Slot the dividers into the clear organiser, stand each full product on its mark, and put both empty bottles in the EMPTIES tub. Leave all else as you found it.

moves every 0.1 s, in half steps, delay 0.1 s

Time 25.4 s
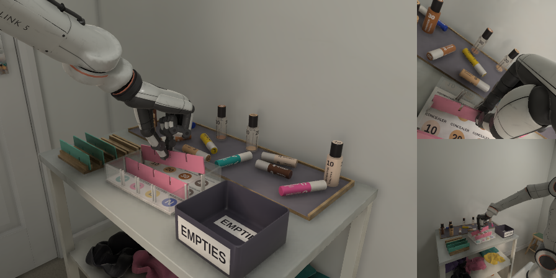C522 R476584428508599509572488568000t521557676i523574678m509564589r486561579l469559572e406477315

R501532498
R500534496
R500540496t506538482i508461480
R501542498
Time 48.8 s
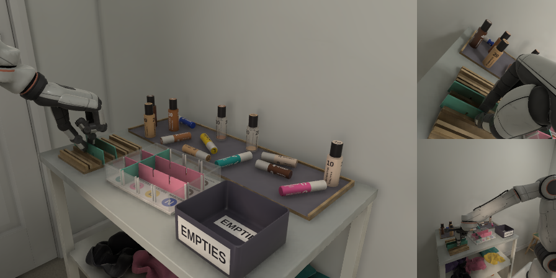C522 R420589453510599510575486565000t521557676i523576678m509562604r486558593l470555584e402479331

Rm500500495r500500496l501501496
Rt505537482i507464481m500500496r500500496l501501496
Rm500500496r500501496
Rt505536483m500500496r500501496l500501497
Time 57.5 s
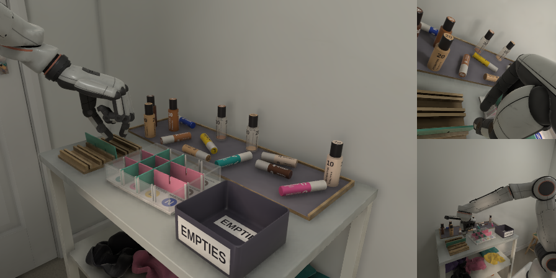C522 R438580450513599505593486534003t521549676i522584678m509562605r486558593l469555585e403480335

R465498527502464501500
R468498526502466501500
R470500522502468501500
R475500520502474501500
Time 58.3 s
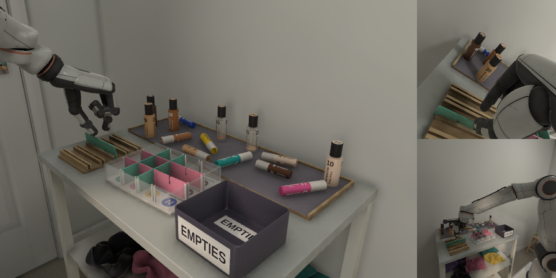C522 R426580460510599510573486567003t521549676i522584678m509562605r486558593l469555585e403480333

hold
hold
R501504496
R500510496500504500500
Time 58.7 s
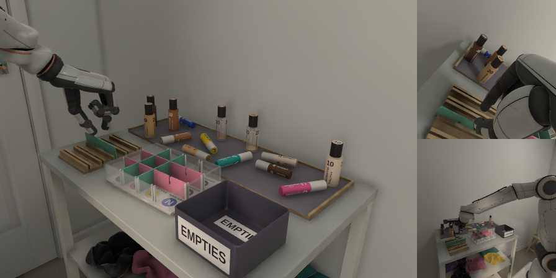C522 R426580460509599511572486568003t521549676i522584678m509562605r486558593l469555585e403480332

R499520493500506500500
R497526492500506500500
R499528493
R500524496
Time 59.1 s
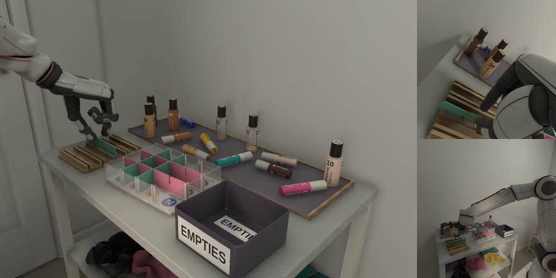C522 R426586459510599510575486565003t521549676i522584678m509562605r486558593l469555585e403480335

R501518498
R501512498
R501506498
hold
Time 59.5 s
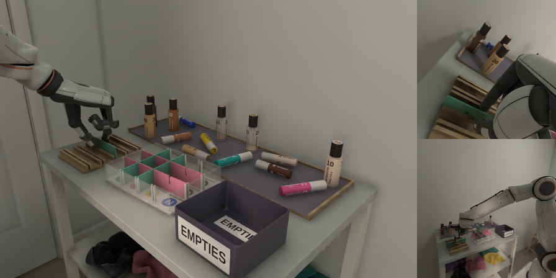C522 R426589459510599510575486565003t521549676i522584678m509562605r486558593l469555585e403481336

hold
Rt500504500i500496500
hold
Rt500504500i501496500
Rt500504500i501496500
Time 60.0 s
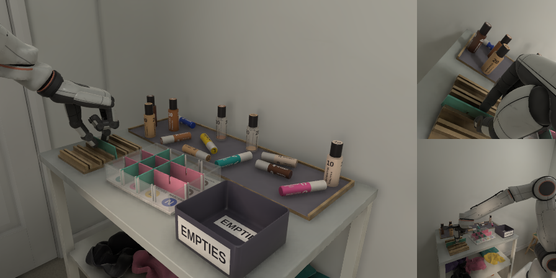C522 R426589459510599510575486565000t522553676i523580678m509562605r486558593l469555585e403481336

Rt500504500i501496500
Rt500504500i500496500
Rt500504500i500495500
Rt501512496i502487495m500500498r500500499l501500499
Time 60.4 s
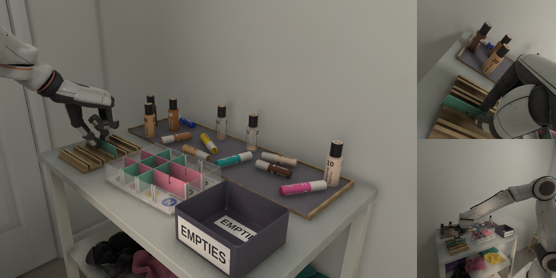C522 R426589459510599510575486565000t521556677i523577679m509562605r486558593l469555584e403481336

Rt503526489i505474488m500499495r500500496l501501496
Rt504537481i507464480
Rt504536482i507465481m500500495r500500496l501501496
Rt504536483i507464481m500500495r500500496l501501497
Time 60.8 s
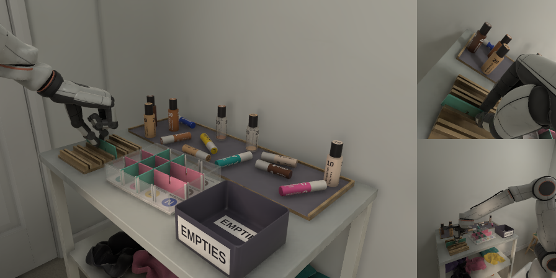C522 R426589459510599510575486565000t522558675i524575678m509561600r486558589l470556580e403481336

Rm500500496r500500496l501501497
Rm500500496r500501496l500501497
Rm500500496r500501496l500501497
R499494497
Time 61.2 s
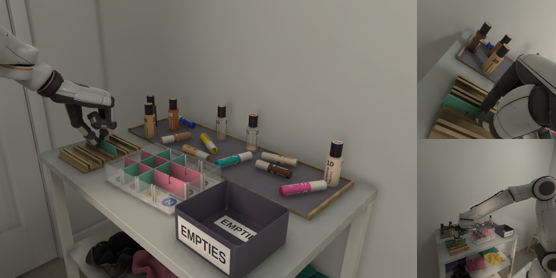C522 R426589459510599510575486565000t522558675i524575678m509562594r486558584l470558576e403481336

R499486497m500501496r499501496l500501497
R501472498
R501456498
R510452491502508501500m500501498r500502498l500501499
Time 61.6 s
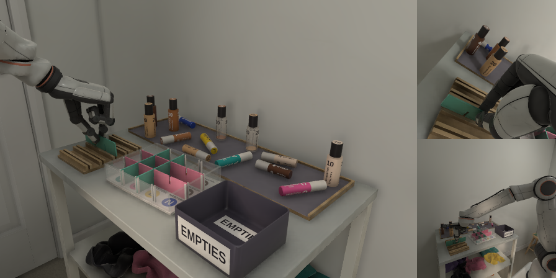C522 R426584459510599510575486565000t522558675i524575678m509563590r486559581l469559573e403480334

R523460479500518500500
R536474469498526499500
R544482466498532499500
R547486463498536499500
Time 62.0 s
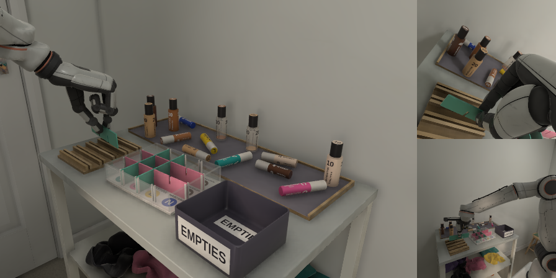C522 R434577452512599508587486547000t522558675i524575678m509564589r486561579l469560572e403479331

R547488463498536499500
R547488463498536499500
R550490462496538499500
R550488462496536499500
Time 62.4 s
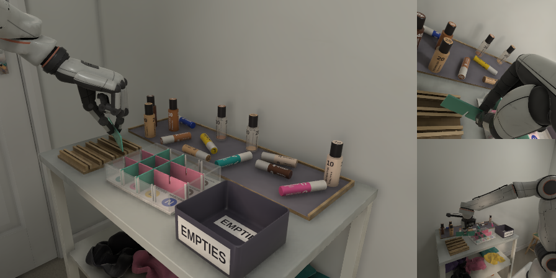C522 R443575445513599504596486525000t522558675i524575678m509564589r486561579l469560572e404480332

R549488464496536499500
R550488462496536499500
R548490461496536499500
R550490462498536499500
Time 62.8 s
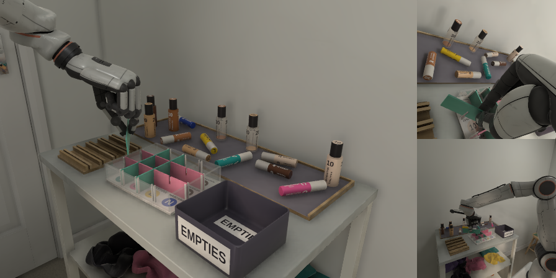C522 R454572436514599498599486496000t522558675i524575678m509564589r486561579l469560572e405480335

R549488464498536499500
R550488462496536499500
R550490462496538500500
R550490462496536500500
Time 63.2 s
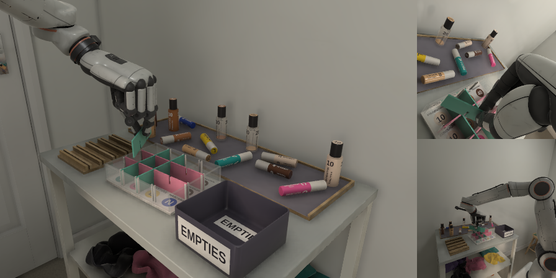C522 R463570429512599494595487473000t522558675i524575678m509564589r486561579l469560572e408481339

R552488463496536499500
R550488462498536499500
R551490460497536501500
R548496461496534500500
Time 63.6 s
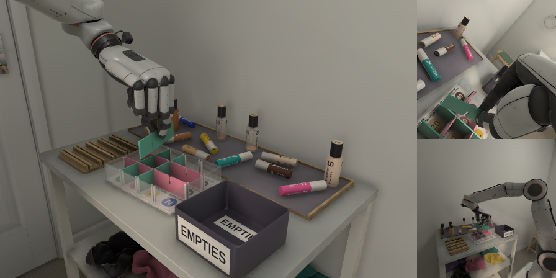C522 R473568421509599490585487448000t522558675i524575678m509564589r486561579l469560572e412483343

R546504465496534499500
R540518471498528499500
R529532477498520499500
R517534485498512499500
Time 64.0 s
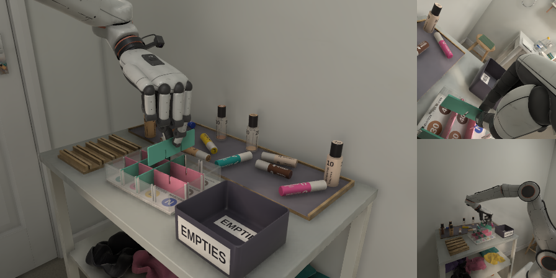C522 R482572414506599486571486431000t522558675i524575678m509564589r486561579l469560572e416486347

R507528492
R501516496500502500500
Rt505536484
hold
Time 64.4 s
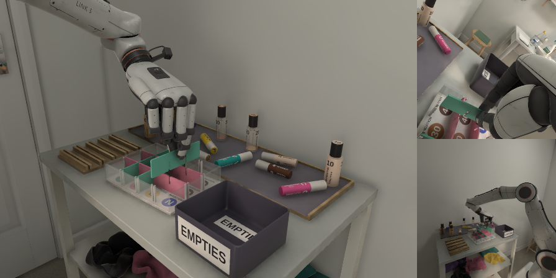C522 R482576414506599486570486430000t522558676i524575678m509564589r486561579l469560572e418487349

hold
R503498499499500502500
R503500499500502504500
R503508499
R501514498
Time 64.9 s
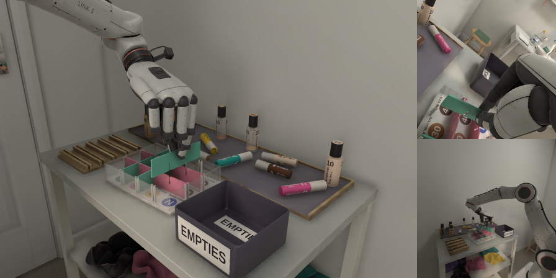C522 R483576414504599486570487429000t522558676i524575678m509564589r486561579l469560572e418487350

R500514500
R502506501
R502504501503500499500
R501506498506500496500
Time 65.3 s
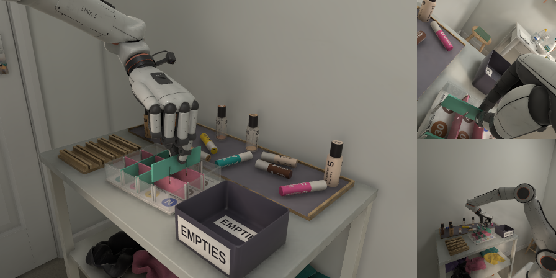C522 R483579414504599486570487429000t522558676i524575678m509564589r486561579l469560572e419488351

R500508496507500494500
R497510497509500495500
R497516497506500496500
R499520497
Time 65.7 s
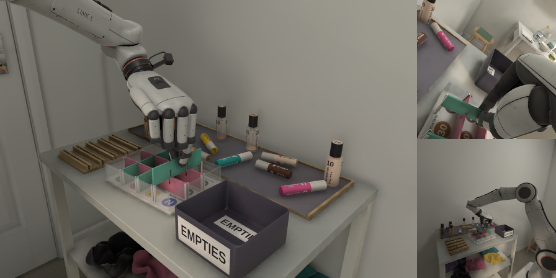C522 R483581414508599491569488429000t522559676i524575678m509564589r486561579l469560572e417486349

R501524498
R501526498
R501524498
R499518497
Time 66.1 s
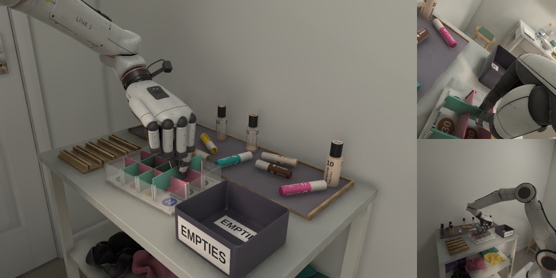C522 R483588414508599491569488429000t522559676i524575678m509564589r486561579l469560572e418487351

R499508497
hold
hold
R501496498t504527489i505472487
Rt501509497i501490497
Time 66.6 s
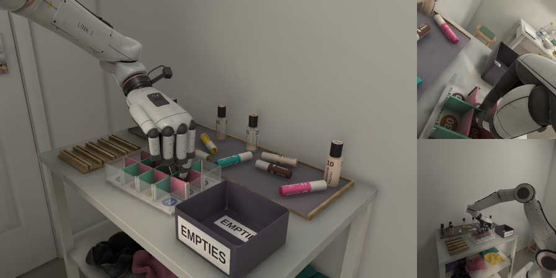C522 R483589414508599491569488429000t522559676i524575678m509564589r486561579l469560572e418488351

Rt500499500i500501500
R499496497t500499500
Rt500499500i500501500
Rt500498500i500502500
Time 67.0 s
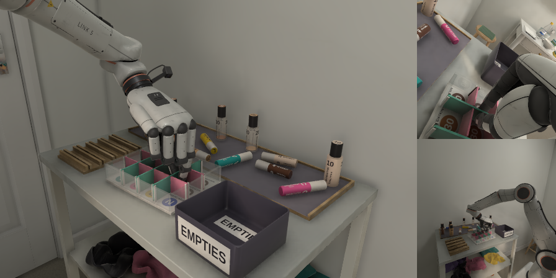C522 R483588414508599491569488429000t521556676i523578678m509564589r486561579l469560572e418487351

R501492498t501494500i500505500m500499503r500499502l500499502
R501484498t501497500i500503499r500497504
R506474502t500495500i499505500m500496506r500496505l501497507
R513466512503500499500i499503500m500499509r500499507l501499505
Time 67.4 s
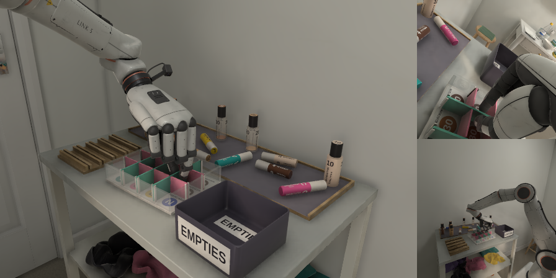C522 R483586414508599491569488429000t522552676i523581678m509562592r486558582l468559574e418487350

R529468531508498497500t499492500i498508500m500500507r500500505l501498507
R545474550510496496500t500487500i499512500m500500504r500500503l501498504
R555476561511494494500t500485500i499514500m499500503r500500503l501498504
R558472564514494493500m499500503r500500503l500500502
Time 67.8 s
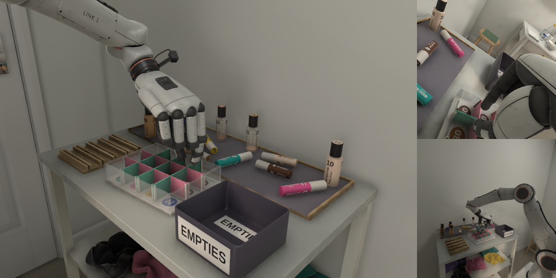C522 R491580423511599496570490430015t521541676i522593678m510561600r486557589l470556582e421490354

R560470565516496493500m500500503r500500503l500500502
R559472567516496493500m500501503r500500503
R559472567516494493500m500501503
R561472568516494491500
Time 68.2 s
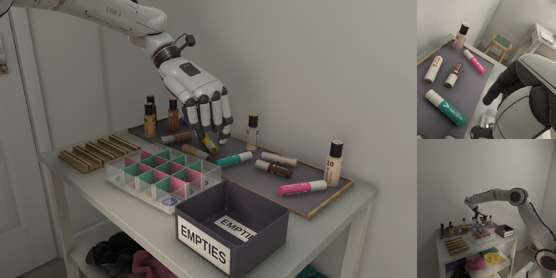C522 R506574441515599508573494431027t521533676i522600678m509562605r486557593l469555585e426496361

R559472567516494491500
R559472567516494493500
R557472562516496493500
R554476558516496493500
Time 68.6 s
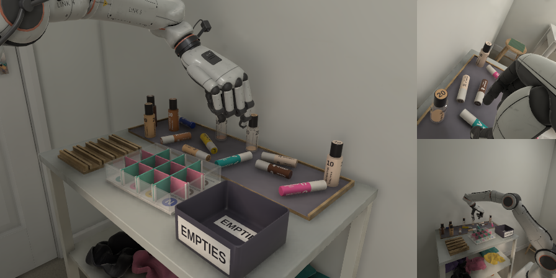C522 R519568456519597518575498433027t521533676i522600678m509562605r486557593l469555585e433506370

R543480549513496494500
R535484538510496496500
R524488525509498495500
R514492514
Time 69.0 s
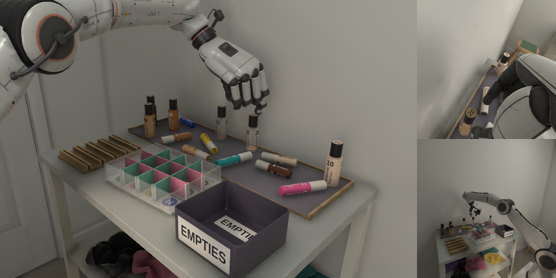C522 R527565465521595524576500435027t521533676i522600678m509562605r486557593l469555585e437514376

R506494507
hold
hold
hold
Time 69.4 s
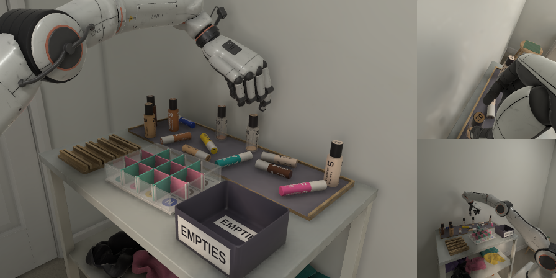C522 R528564466522594526576500435027t521533676i522600678m509562605r486557593l469555585e438515376

R501502498t500501500i500499500
R503508497t500505499i500495499m500500498r500500498l501500498
R506514496t500504500i500496500m499500500r500500501l501500500
R506520496503498499500t500502500i500498500m500500499r499500500
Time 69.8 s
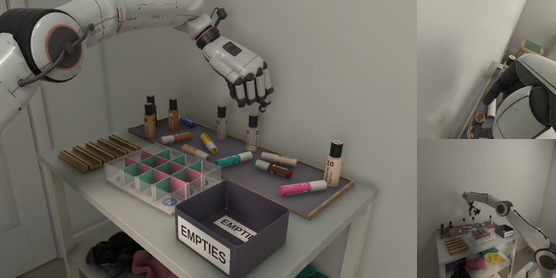C522 R529566466522594526576500435022t521536676i522597677m509562604r486557592l470555584e438515376

R505528498t500498501i499501501m500500501r500500501l500500501
R501532498t500503500i499496500
R501528498t500510500i500490500
R499516497t500511500i501487500
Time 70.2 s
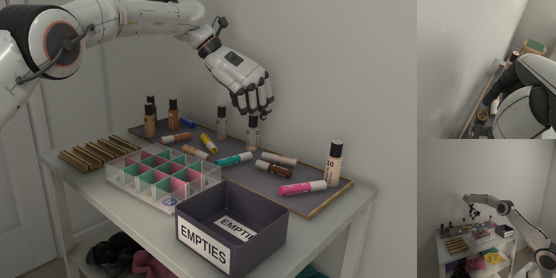C522 R529573466522594527576500436016t521540676i521593678m509561605r486557593l470555585e438514375

R499504497t500502501i500499500
R499500497t500502499i500496498m500500499r500500499l500500499
Rt501507498i501492497m500500496r500500496l501501497
Rt501512497i502486497l501501496
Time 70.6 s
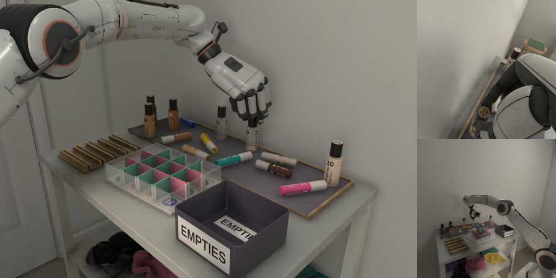C522 R529574466522594527577500436008t521545676i522587677m509562604r486557592l470556583e438514375

Ri502489497m500500495r500500496l501501496
Rt501512497m500500495r500500496l501501496
Rr500500496
Ri501490497m500500496r499501496l500501497
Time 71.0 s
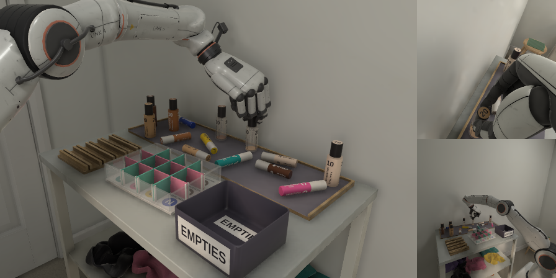C522 R529574466522594527577500436008t521545676i523586677m509562598r486557587l470557578e438514375

Rm500500496r499501496l500500497
Rm500500496r500501496l500501497
R501494498m500500496r500501497l500501497
R499486497t501511497m500500496r500502498
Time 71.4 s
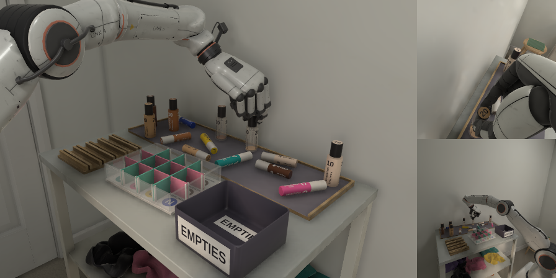C522 R529574466522594527576500436008t521545676i522586677m509562593r486558582l470558575e438514375

R499470491500502500500m500501497r499502498l500501498
R499456480500506500500
R497452458500514500500m500501499r499502499
R496462429500524500500
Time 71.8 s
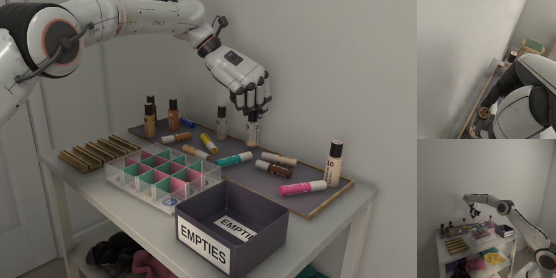C522 R529566462524594526573500432008t521545676i522586677m509563590r486560580l469559572e437511373

R497474410500532500500
R497486400499538502500
R497492395499540502500
R495494395499540502500
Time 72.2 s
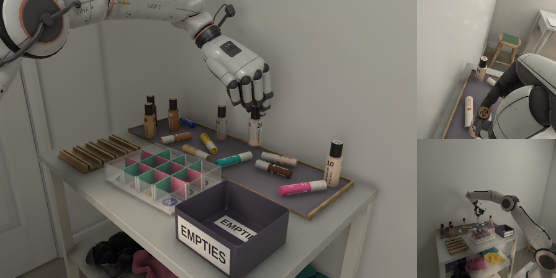C522 R529562444529593521556501417008t521545676i522586677m510564589r485561580l469559572e435502365

R495498399499538502500
R496506402497538501500
R497520417497532501500
R499536439497522501500
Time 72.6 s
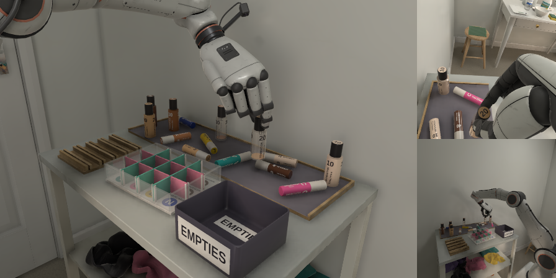C522 R528563423534593513531502405008t521545676i522586677m510564589r485561580l469559572e435497358

R498540462497514501500
R498532484
R500518494
hold
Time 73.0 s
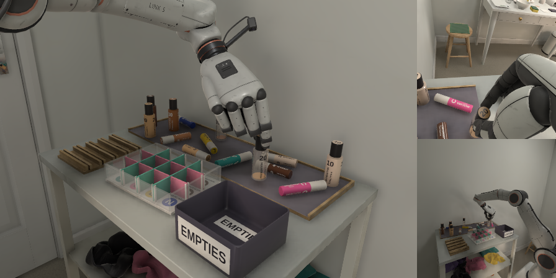C522 R527570417534594509524501403008t521545676i522586677m510564589r485561580l469559572e435496357

R499498497
hold
hold
hold
